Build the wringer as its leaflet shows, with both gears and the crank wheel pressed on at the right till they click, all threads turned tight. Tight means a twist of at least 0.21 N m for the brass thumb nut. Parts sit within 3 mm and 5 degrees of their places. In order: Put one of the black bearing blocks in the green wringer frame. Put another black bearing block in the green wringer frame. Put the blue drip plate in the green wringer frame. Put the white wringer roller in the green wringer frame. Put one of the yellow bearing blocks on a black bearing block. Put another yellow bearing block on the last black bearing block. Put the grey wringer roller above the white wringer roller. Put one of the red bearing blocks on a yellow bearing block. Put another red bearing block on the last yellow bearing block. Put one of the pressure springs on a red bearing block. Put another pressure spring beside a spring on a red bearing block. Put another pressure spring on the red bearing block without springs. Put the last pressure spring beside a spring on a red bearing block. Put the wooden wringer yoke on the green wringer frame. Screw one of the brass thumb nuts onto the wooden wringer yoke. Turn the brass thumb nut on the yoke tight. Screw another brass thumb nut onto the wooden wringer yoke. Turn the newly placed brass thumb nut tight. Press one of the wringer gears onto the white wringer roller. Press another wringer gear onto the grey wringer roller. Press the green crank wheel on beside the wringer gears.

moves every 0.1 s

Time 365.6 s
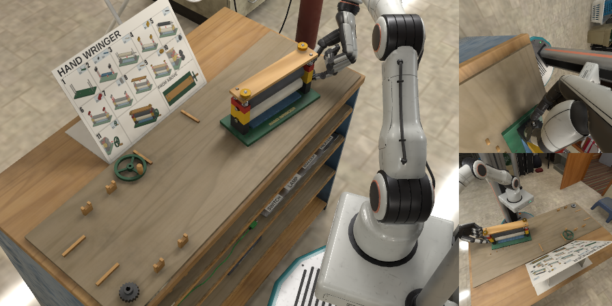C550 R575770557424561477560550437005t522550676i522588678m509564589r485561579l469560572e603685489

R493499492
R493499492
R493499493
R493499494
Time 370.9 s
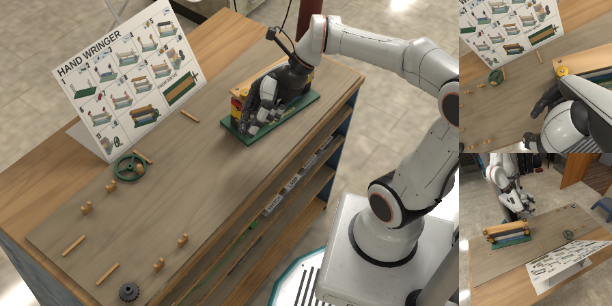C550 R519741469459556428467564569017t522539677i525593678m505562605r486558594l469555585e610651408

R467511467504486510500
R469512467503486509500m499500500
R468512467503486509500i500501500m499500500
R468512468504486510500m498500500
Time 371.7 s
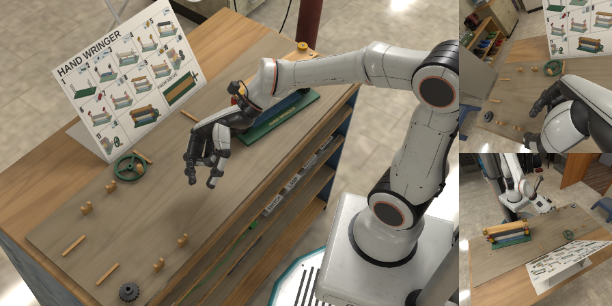C550 R493751441481557420425544550017t522539677i528593678m503562605r486558594l469555585e600651422

R468510467504486510500m498500500
R467511466503485510500i501500500
R467511467503486509500m498500500
R468511467503486509500
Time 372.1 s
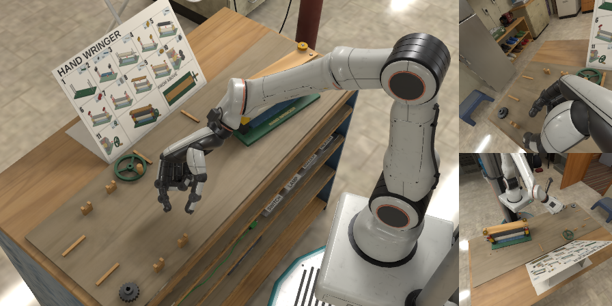C550 R477757424494561421409529529017t522539677i530593679m501562605r486558594l469555585e587652428

R468511466503486510500r500499500
R467511466503486510500
R468510466503486509500
R468510466503485509500
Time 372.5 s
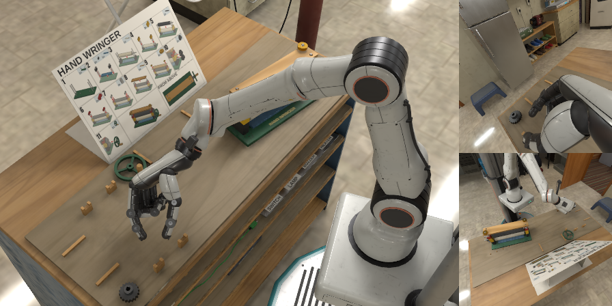C550 R463763410504565424401515507016t522539677i531593679m501561605r485557594l469555585e572657431

R468510466503485510500
R469510467503487510500
R474508472502489508500
R481506478502491506500r499500500
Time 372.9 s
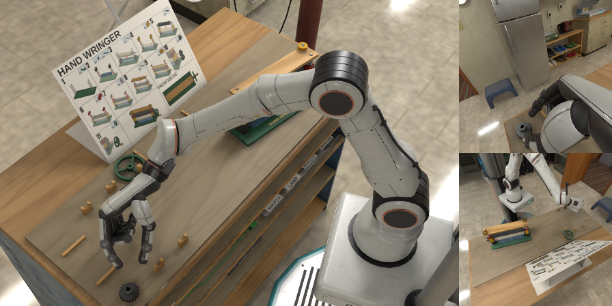C550 R450767396513570430401503485016t522539677i531593679m501561605r485557594l469555585e557665430

R490503488501496504500
hold
hold
hold
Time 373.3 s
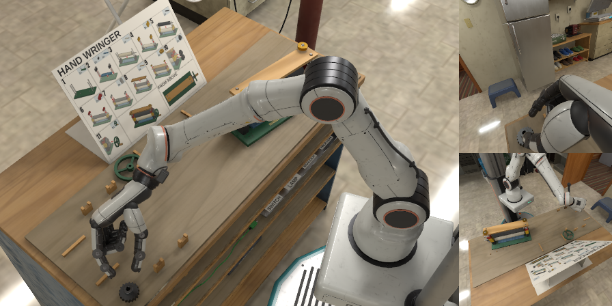C550 R448768393513571431402500482016t522539677i531593679m501561605r485557594l469555585e554667429

hold
hold
R501499502
hold
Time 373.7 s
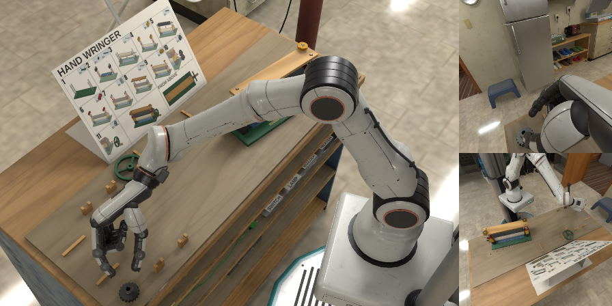C550 R448768393513571431402500482016t522539677i531593679m501561605r485557594l469555585e554667429

Rr499500500
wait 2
R503503493
R505507485
R505511482
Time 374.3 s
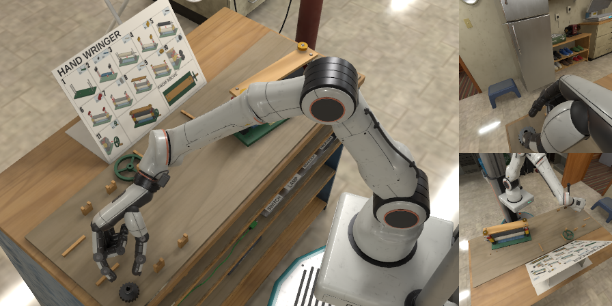C550 R448770391513571431402500482016t522539677i531593679m501561605r484557594l469555585e554667428

R504512485
R503512491
R503511496
R502511499
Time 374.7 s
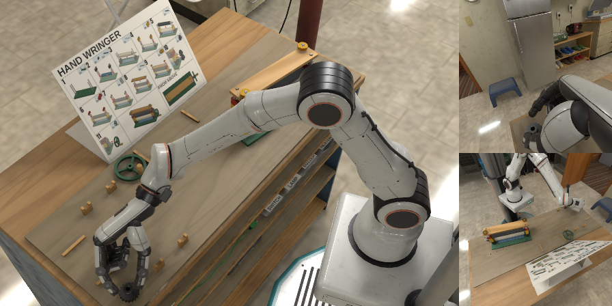C550 R449775386513571431402500482016t522539677i531593679m501561605r484557594l469555585e552668427

R501509500
R501505500
hold
hold
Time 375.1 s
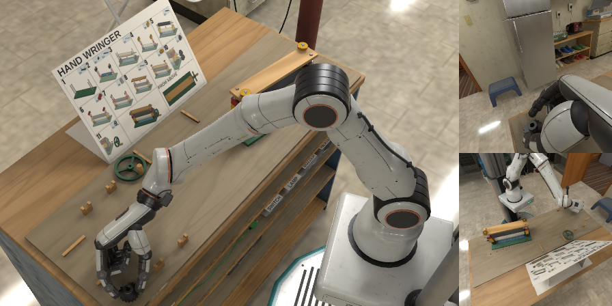C550 R449779385513571431402500482016t522539677i531593679m501561605r484557594l469555585e550669427

Rt500503500i499502500m500501501r501500500
Rt500505500i499499500
Rt500505500i499499500
Rt500505500i499499500
Rt499505500
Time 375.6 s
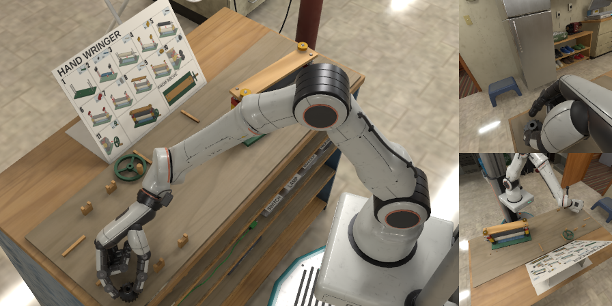C550 R449779385513571431402500482013t522544677i531594679m501562605r485557594l469555585e550669427

Rt499505500
Rt499500499
Rt499499499
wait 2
Rt500501500i499501499
Rt500505499i500497498m500500498r500500497l501501498
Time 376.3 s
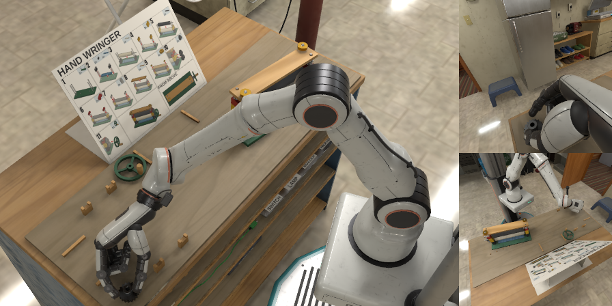C550 R449779385513571431402500482011t522546676i531594678m501562605r485557594l469555585e550669427

Rt500509498i500493498m500499495r500500496l502501496
Rt500511497i500491498r500500496
Rm500499495r500500496l501501496
Rt500503499i498498499m502499495r500501496l501501496
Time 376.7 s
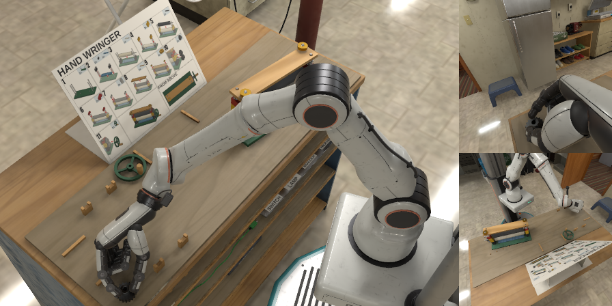C550 R449779385513571431402500482001t522552675i531589677m501561600r485557590l470556581e550669427

Rt501501500i497500500m503499495r500501496
Ri496500500m503500495r500501496l501501497
Ri497499500m503500495r500501496l500501497
Ri497498499r500501496l500501497
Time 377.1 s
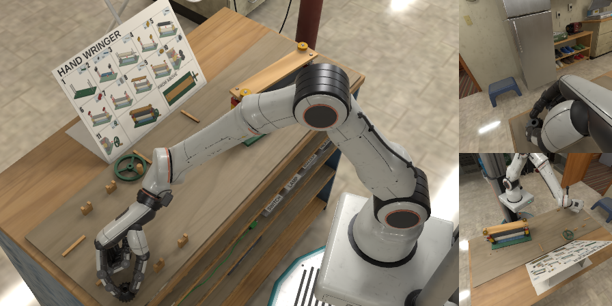C550 R449779385513571431402500482002t522552675i527590677m505560593r485558584l469558576e550669427

Rt500502499i498497499m502501497r500501496l500501497
Rt500503499i498496499m502502498r500501497l500501497
Rt499501500i498498500r500502497
Rt499499500i499500500r500501499
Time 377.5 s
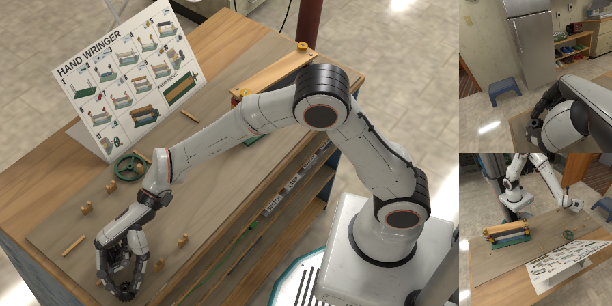C550 R449779385513571431402500482003t521552675i524590677m508562591r485560580l468559573e550669427

Rt500499500i501500500m499499500r500500501l500500501
R501500500t501500500i502500500m498499501
R501499500t501500500i502501500r500499501
R501497500i500501500m500500501
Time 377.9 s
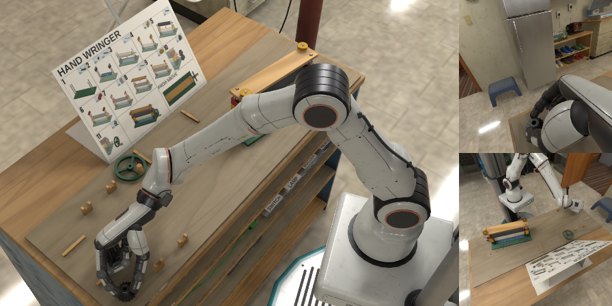C550 R449779385513571431402500482004t521551675i526591677m506561591r486559581l468559573e550669427

R501490500
R501483502
R499480509t500497500i499500500m501500502r500499502l501499502
R498481517t500491501i498501501m501500507r500499506l501498505
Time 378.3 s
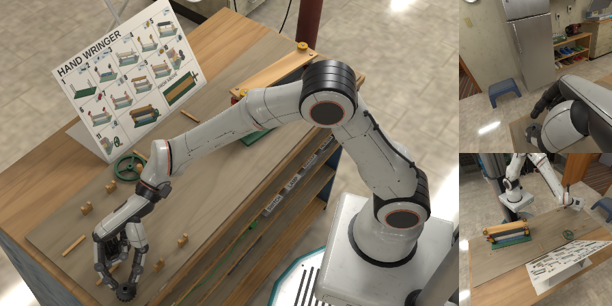C550 R449772388512571431402500482006t522549675i525592677m507561593r486558582l468559574e553667427

R497485519t500490501i497501501m502500509r500499505l502497507
R497489517i498501501m501500504l501498506
R499494510t500496501i498500500m501500503r500500503l500500504
Rm500500503l500500502
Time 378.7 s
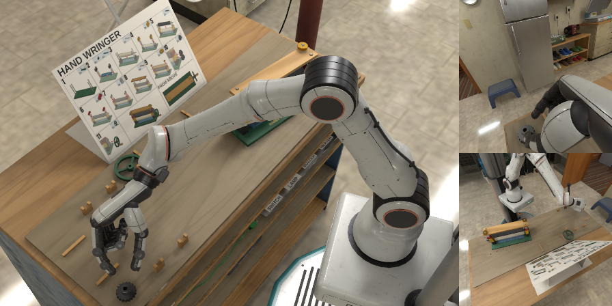C550 R448768393513571431402500482016t521540676i522594678m509561599r486558588l469556582e554667429

Rm500502505r500500503l501500503
Rm500502505r500500503
R501500499m500501503r500500503
R501503493m500500502r500500503l501499501
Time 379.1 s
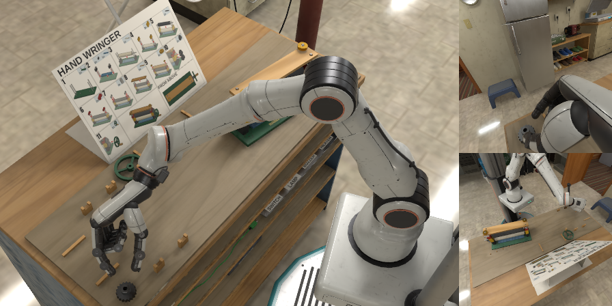C550 R448769393513571431402500482017t521539677i522594678m509562605r486558592l470556584e554667429

R501506485
R501509483
R502512485
R502512491
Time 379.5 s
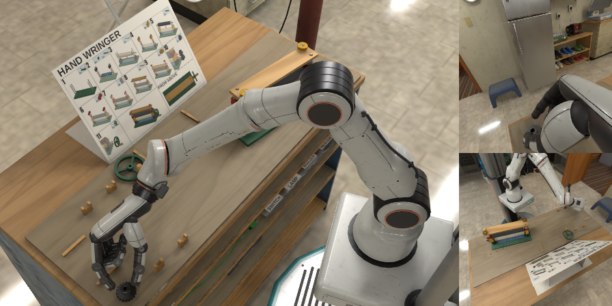C550 R448774386513571431402500482017t521540677i522594678m509562605r486558593l470555585e552668427

R501511496
R501510499
R501509500
hold
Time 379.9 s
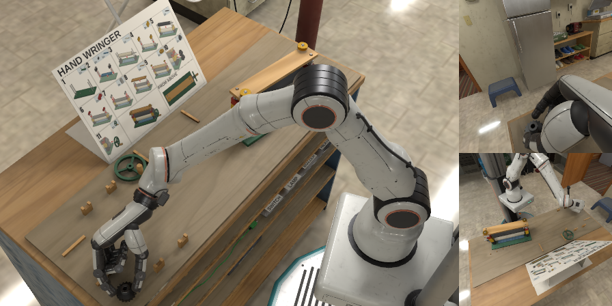C550 R448778385513571431402500482017t521540677i522594678m509562605r486558593l470555585e550669427

R501501501
hold
Rt500506500i500495500
hold
Ri500495500
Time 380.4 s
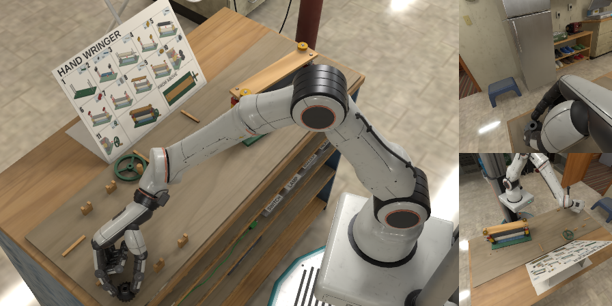C550 R448779385513571431402500482010t522544677i522590678m509562605r486558593l470555585e549670427

Rt500505500i500495500
Rt499502500i500495500
Rt499500500i500495500
Rt500502499i500499499
Rt501507498i501495498m500500499r500500499l500500499
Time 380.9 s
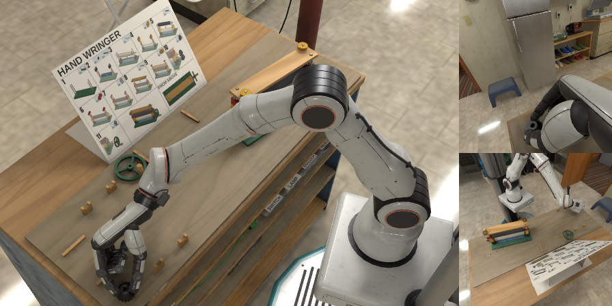C550 R447778385513571431402500482007t521546677i522586678m509562605r486558593l470555585e549670427

Rt501512497i502490497m500499495r500500496l500500496
Rt501514496i502487496l501500496
Rm500500495r500500496l501501496
Rm500500495r500500496l501501496
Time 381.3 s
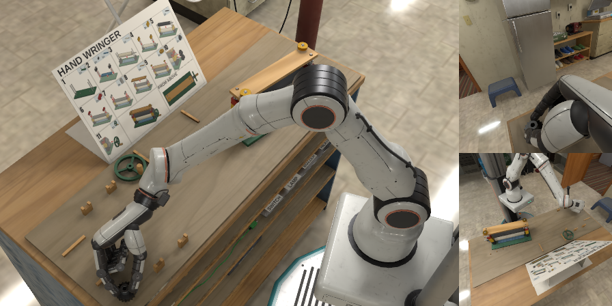C550 R448778385513571431402500482005t522547676i522586678m509562600r486557589l470556580e549670427

Rr500501496
Rm500500496r500501496l501501497
Rm500500496r500501496l500501497
hold
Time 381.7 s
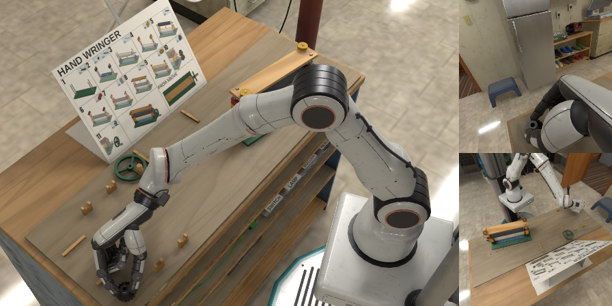C550 R448778385513571431402500482005t522547676i522586678m509562595r486558584l470557576e549670427

Rm500500496r499501496l500501497
R501495500m500500496
R501489500
R508482503499500499500m500501497r500502498l500501498
